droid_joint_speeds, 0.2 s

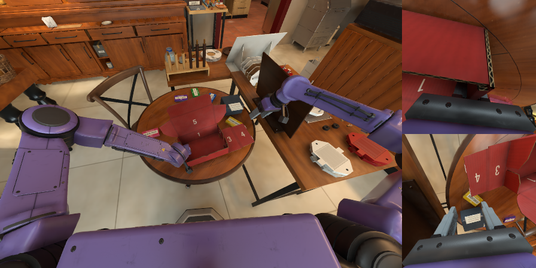R joints 111 68 64 101 -59 -74 39, 555 -315 175, 27 22 -94, -22 96 16, 56. L joints 101 23 49 118 -117 -72 151, 467 69 24, 54 -2 -84, -23 96 -17, 13. Torso joints 721. Base. Head -4 55. Camera 121 -5 661, 57 -4 -82, -7 -100 0

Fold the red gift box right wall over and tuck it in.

[0.01, 0.01, 0.00, 0.01, 0.00, 0.00, 0.00, 0.41, -0.15, 0.51, -0.03, 0.23, -0.94, 0.45, 0.25, 0.96, 0.000, 0.000, 0.000, 0.00, 0.00, 0.00]
